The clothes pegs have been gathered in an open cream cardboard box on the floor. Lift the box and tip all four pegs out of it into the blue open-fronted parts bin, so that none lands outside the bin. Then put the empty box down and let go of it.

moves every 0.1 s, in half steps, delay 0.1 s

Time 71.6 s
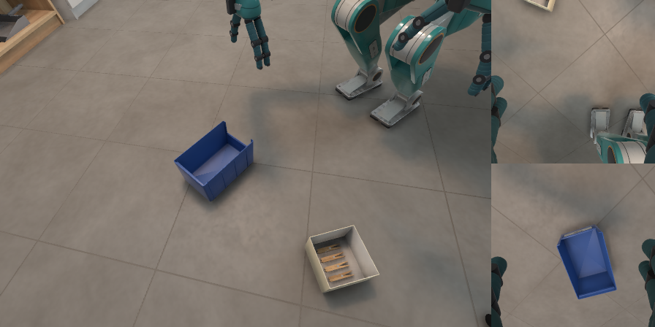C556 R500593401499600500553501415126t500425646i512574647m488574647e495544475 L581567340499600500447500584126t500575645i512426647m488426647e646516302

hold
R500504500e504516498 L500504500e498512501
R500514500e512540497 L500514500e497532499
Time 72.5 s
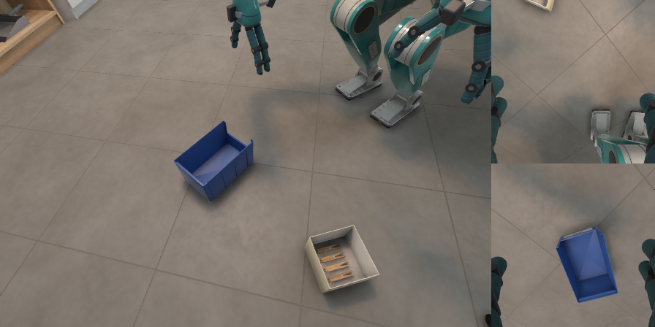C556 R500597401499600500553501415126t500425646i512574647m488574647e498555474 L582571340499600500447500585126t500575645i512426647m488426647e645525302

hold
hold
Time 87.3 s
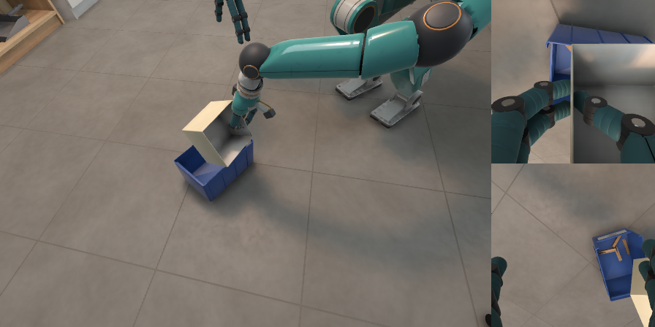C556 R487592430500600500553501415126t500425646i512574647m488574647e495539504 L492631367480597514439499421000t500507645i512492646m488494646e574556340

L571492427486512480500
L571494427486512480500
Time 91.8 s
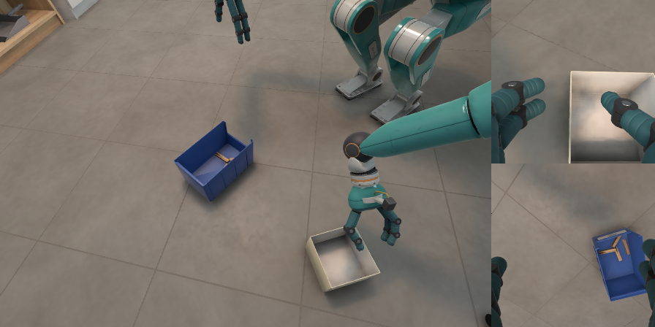C556 R487592430500600500553501415126t500425646i512574647m488574647e495539504 L571650288517567428403500477054t500536646i512465646m488465647e606556315

L493440526
L494462519
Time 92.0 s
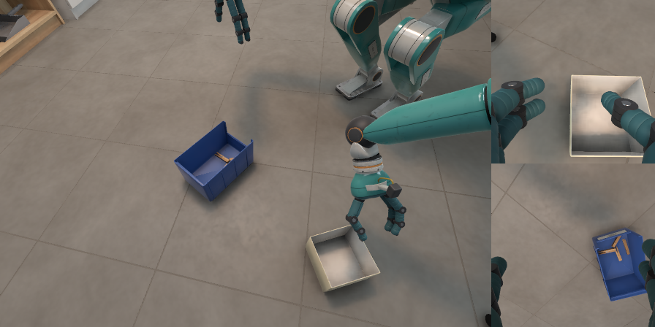C556 R487592430500600500553501415126t500425646i512574647m488574647e495539504 L570642292517567428403500477055t500536646i512465646m488465647e608551312

L498484510
hold
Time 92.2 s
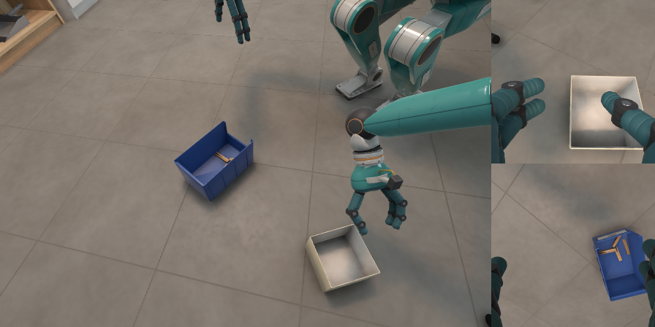C556 R487592430500600500553501415126t500425646i512574647m488574647e495539504 L570639294517567428403500477055t500536646i512465646m488465647e608548311

hold
hold
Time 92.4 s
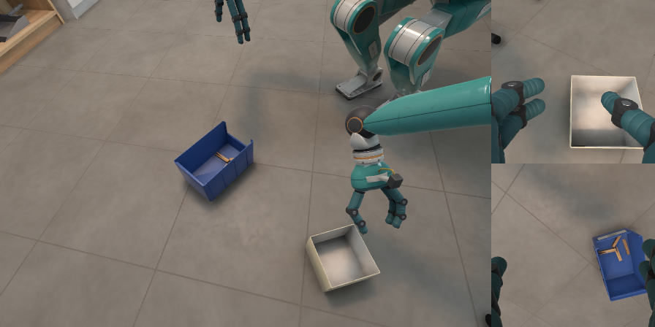C556 R487592430500600500553501415126t500425646i512574647m488574647e495539504 L570639294517567428403500477055t500536646i512465646m488465647e608548311

hold
hold
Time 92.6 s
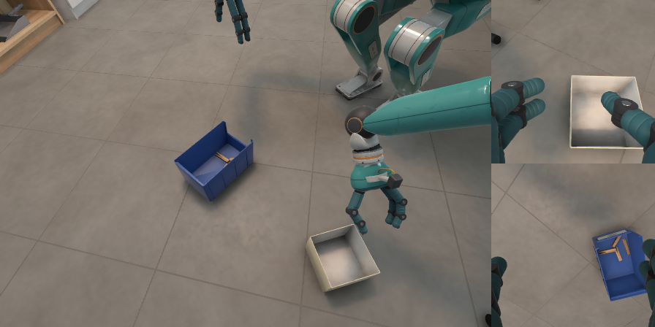C556 R487592430500600500553501415126t500425646i512574647m488574647e495539504 L570639294517567428403500477055t500536646i512465646m488465647e608548311

hold
hold
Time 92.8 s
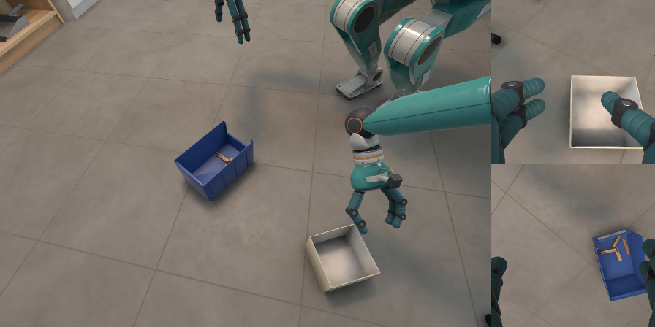C556 R487592430500600500553501415126t500425646i512574647m488574647e495539504 L570639294517567428403500477055t500536646i512465646m488465647e608548311

hold
hold
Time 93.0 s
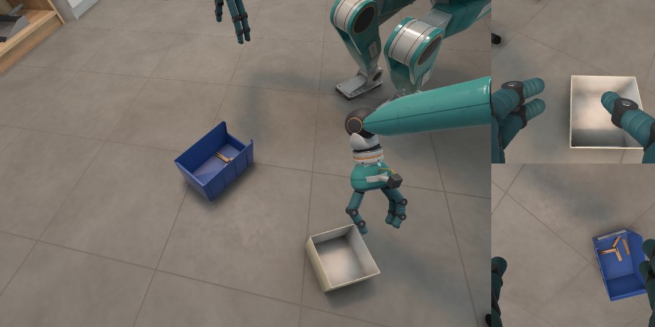C556 R487592430500600500553501415126t500425646i512574647m488574647e495539504 L570639294517567428403500477055t500536646i512465646m488465647e608548311

done
